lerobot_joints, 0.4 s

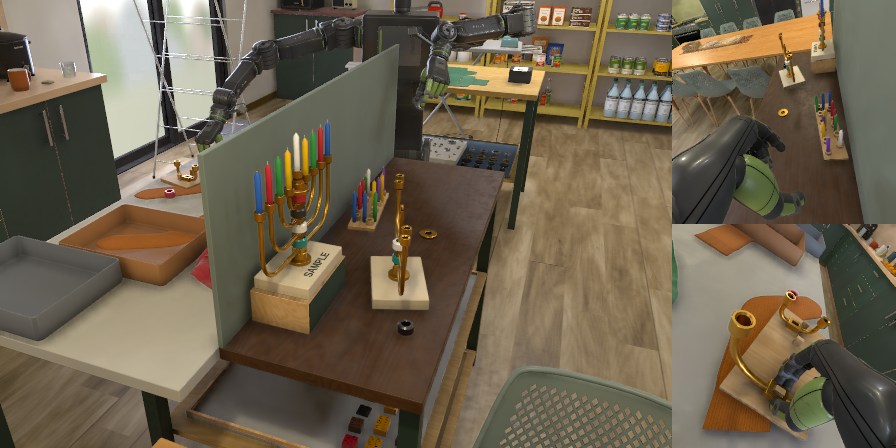R joints 67 63 -87 51 -94 33 -161, 564 -586 849, 3 8 -100, 91 -42 -1, 15, tips 15 32 124, 22 61 125, 7 61 125, -10 41 57, -21 41 52. L joints 110 39 -105 104 67 -60 96, 566 99 1094, 10 -36 -93, -97 -26 0, 37, tips 15 -11 124, 15 -83 125, 6 -44 74, -10 -40 66, -22 -39 60. Torso joints 451. Base. Camera 2328 133 1542, -88 -15 -45, -17 99 0
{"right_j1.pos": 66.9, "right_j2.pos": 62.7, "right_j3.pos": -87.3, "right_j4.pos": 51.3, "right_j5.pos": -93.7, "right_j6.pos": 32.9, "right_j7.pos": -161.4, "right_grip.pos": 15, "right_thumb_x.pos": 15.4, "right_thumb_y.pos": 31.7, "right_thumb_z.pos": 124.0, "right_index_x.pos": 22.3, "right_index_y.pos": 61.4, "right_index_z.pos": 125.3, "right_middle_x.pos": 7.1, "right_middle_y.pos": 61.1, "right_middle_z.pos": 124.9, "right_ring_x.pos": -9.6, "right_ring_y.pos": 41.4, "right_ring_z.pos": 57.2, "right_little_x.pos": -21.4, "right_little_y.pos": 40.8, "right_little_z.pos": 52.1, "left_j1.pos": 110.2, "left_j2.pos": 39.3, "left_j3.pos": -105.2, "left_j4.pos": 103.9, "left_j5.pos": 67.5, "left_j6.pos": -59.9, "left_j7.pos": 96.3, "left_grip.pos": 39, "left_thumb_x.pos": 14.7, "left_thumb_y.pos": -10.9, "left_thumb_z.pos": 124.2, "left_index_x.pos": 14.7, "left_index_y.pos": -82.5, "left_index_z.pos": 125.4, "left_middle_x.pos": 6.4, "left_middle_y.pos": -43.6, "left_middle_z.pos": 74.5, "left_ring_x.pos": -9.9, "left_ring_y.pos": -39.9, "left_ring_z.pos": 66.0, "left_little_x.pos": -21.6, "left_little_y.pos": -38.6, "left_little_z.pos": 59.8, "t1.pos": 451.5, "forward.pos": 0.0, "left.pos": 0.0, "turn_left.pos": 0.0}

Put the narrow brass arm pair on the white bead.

{"right_j1.pos": 71.6, "right_j2.pos": 67.0, "right_j3.pos": -87.7, "right_j4.pos": 59.5, "right_j5.pos": -99.1, "right_j6.pos": 37.7, "right_j7.pos": -155.3, "right_grip.pos": 0, "right_thumb_x.pos": 19.4, "right_thumb_y.pos": 64.1, "right_thumb_z.pos": 109.1, "right_index_x.pos": 20.4, "right_index_y.pos": 43.4, "right_index_z.pos": 118.4, "right_middle_x.pos": 5.5, "right_middle_y.pos": 45.2, "right_middle_z.pos": 117.1, "right_ring_x.pos": -10.6, "right_ring_y.pos": 43.0, "right_ring_z.pos": 55.7, "right_little_x.pos": -21.1, "right_little_y.pos": 40.8, "right_little_z.pos": 52.1, "left_j1.pos": 110.2, "left_j2.pos": 39.5, "left_j3.pos": -105.2, "left_j4.pos": 104.0, "left_j5.pos": 67.4, "left_j6.pos": -59.9, "left_j7.pos": 96.3, "left_grip.pos": 39, "left_thumb_x.pos": 14.6, "left_thumb_y.pos": -11.0, "left_thumb_z.pos": 124.2, "left_index_x.pos": 14.8, "left_index_y.pos": -83.4, "left_index_z.pos": 125.4, "left_middle_x.pos": 5.7, "left_middle_y.pos": -43.5, "left_middle_z.pos": 74.2, "left_ring_x.pos": -10.0, "left_ring_y.pos": -40.0, "left_ring_z.pos": 65.5, "left_little_x.pos": -21.4, "left_little_y.pos": -38.6, "left_little_z.pos": 59.8, "t1.pos": 451.5, "forward.pos": 0.1, "left.pos": -0.1, "turn_left.pos": 0.0}
